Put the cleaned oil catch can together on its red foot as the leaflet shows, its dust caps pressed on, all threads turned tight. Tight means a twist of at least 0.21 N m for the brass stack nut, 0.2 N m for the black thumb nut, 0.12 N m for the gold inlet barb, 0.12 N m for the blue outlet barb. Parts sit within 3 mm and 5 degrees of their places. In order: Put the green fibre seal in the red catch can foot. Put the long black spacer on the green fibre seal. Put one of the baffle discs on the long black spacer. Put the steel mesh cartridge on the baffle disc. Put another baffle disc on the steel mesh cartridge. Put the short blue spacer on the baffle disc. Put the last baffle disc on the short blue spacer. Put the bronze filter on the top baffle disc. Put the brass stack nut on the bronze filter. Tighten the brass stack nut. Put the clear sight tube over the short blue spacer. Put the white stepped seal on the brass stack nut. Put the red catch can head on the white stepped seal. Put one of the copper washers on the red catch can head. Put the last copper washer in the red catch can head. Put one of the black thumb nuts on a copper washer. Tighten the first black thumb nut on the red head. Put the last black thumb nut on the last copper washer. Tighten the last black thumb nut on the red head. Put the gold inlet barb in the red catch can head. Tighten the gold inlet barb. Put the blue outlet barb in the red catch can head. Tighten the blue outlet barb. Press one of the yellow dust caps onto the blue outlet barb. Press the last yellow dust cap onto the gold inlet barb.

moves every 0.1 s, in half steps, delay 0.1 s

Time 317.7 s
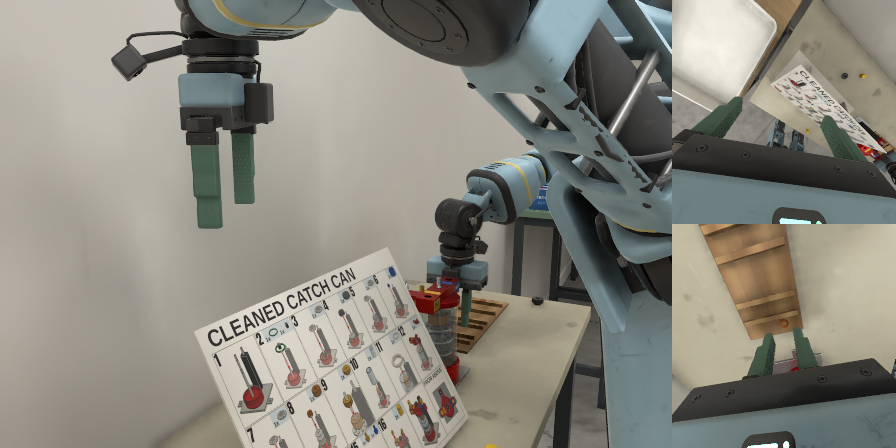C512 R558617535501600500586499449027e625530560 L473529393500600500511500599110e515482329

hold
hold
R500516500
R500532500
R500538500
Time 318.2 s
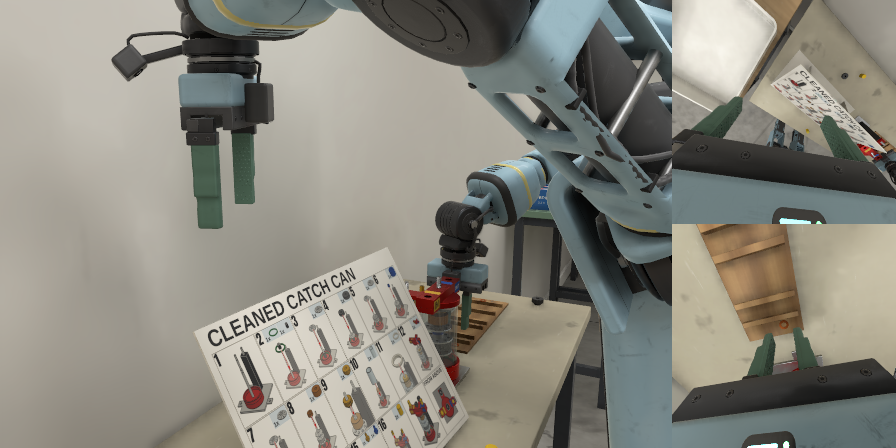C512 R558618534500600500586500449027e624531560 L473529393500600500511500599110e515482329

R499534501
R500532500
R500526500
R500514500
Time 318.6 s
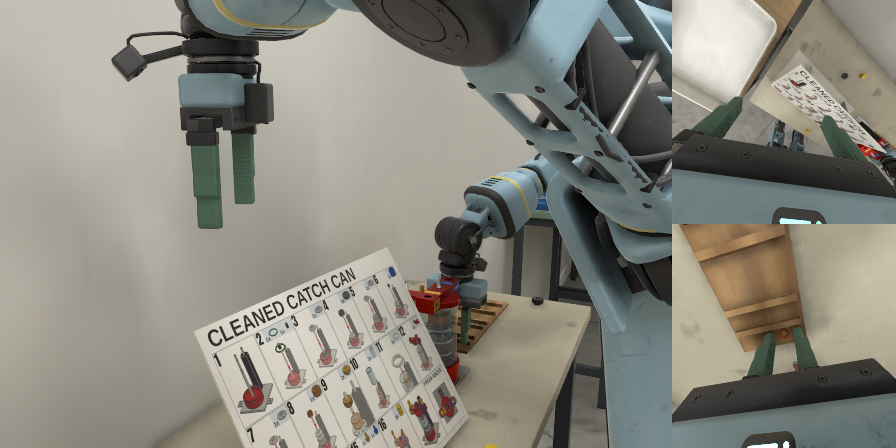C512 R558626534500600500586499449027e622534560 L473529393500600500511500599110e515482329

hold
R500502500500500500486
hold
hold
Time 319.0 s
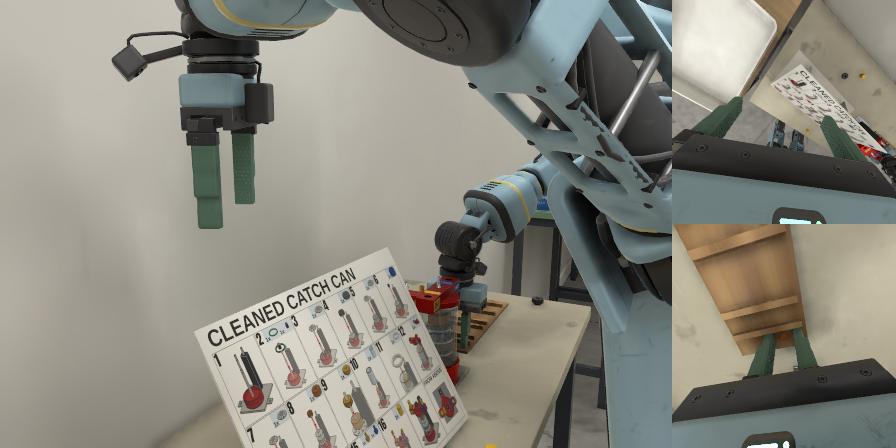C512 R559628535500600500586500450019e622535560 L473529393500600500511500599110e515482329

hold
hold
hold
R500476500
R500446500
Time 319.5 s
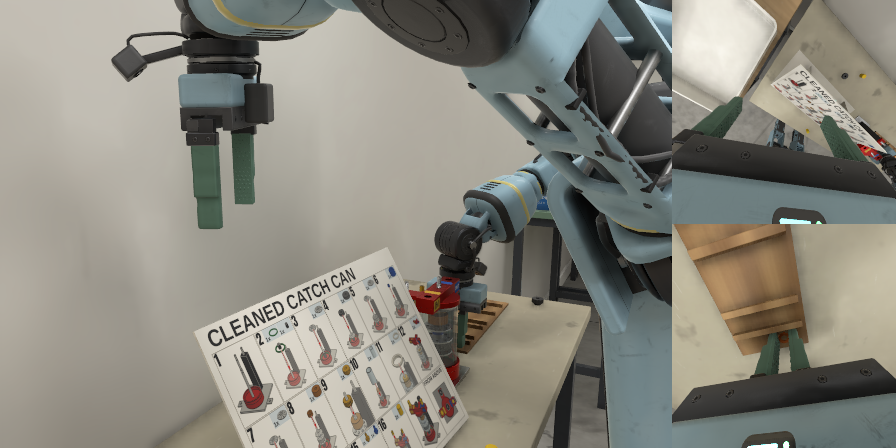C512 R559627534501600500586499450014e621535560 L473529393500600500511500599110e515482329

R500412500e524460505
R501392499e525452504
R499380496500498500500e524454502
R495380489500494500500e516456499
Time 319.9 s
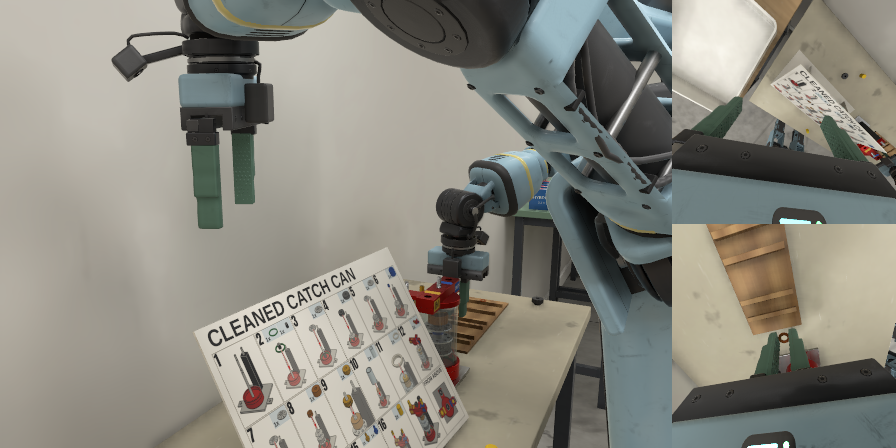C512 R559608534500600500586500450014e626528560 L473529393500600500511500599110e515482329

R485390467501480499500
R473404443500464500500
R463426420499448499500
R456444407500440497500
